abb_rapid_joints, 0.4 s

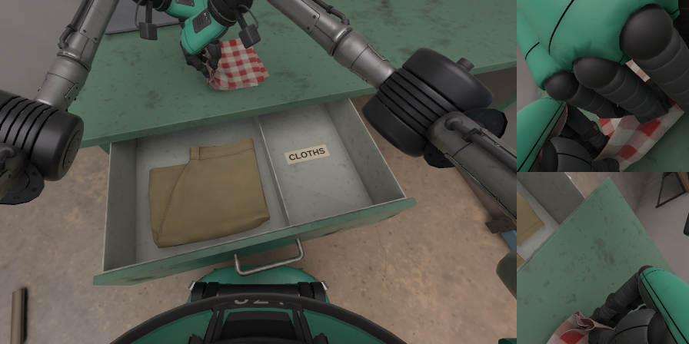R joints 81 -1 -59 50 79 -70 -68, 613 118 851, 26 2 -97, -22 97 -4, 0, tips 15 40 125, 23 52 126, 4 53 126, -13 48 122, -28 49 109. L joints 70 17 -30 52 64 -67 -75, 732 144 850, 40 5 -91, -22 97 -5, 0, tips 16 -37 125, 22 -51 126, 3 -49 126, -13 -47 122, -27 -49 110. Torso joints 191. Base. Head 0 52. Camera 154 0 1216, 45 0 -89, 0 -100 0
T_ROB_R: MoveAbsJ [80.6,-1.4,-59.4,50.0,78.5,-70.0,-67.5], vmax, fine, tool0;
T_ROB_R: g_MoveTo 0.0;
T_ROB_R: Set_thumb [14.8,39.5,124.8];
T_ROB_R: Set_index [22.7,51.6,126.1];
T_ROB_R: Set_middle [4.2,52.7,126.2];
T_ROB_R: Set_ring [-12.9,47.6,122.0];
T_ROB_R: Set_little [-28.0,49.2,109.3];
T_ROB_L: MoveAbsJ [70.4,16.8,-30.4,51.7,64.0,-67.2,-75.5], vmax, fine, tool0;
T_ROB_L: g_MoveTo 0.0;
T_ROB_L: Set_thumb [16.1,-36.9,125.1];
T_ROB_L: Set_index [21.6,-50.9,125.9];
T_ROB_L: Set_middle [3.1,-49.2,125.6];
T_ROB_L: Set_ring [-12.8,-46.8,121.9];
T_ROB_L: Set_little [-27.1,-48.7,109.7];
Set_torso [190.8];
Set_base [0.0,0.0,0.0];
Set_head [0.0,51.9];

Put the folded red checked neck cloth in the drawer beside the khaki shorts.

T_ROB_R: MoveAbsJ [85.0,1.0,-58.1,53.5,78.4,-76.1,-64.4], vmax, fine, tool0;
T_ROB_R: Set_thumb [19.5,74.3,107.0];
T_ROB_R: Set_index [18.6,31.5,117.2];
T_ROB_R: Set_middle [4.9,41.0,120.3];
T_ROB_R: Set_ring [-12.6,47.4,121.2];
T_ROB_R: Set_little [-27.7,49.7,109.3];
T_ROB_L: MoveAbsJ [74.2,15.3,-29.8,52.8,64.1,-69.9,-71.3], vmax, fine, tool0;
T_ROB_L: Set_thumb [19.6,-72.1,107.4];
T_ROB_L: Set_index [18.7,-30.1,115.9];
T_ROB_L: Set_middle [4.7,-39.4,120.3];
T_ROB_L: Set_ring [-12.8,-46.7,121.9];
T_ROB_L: Set_little [-27.0,-48.7,109.7];
Set_base [-0.2,0.0,0.0];
Set_head [-0.1,51.8];
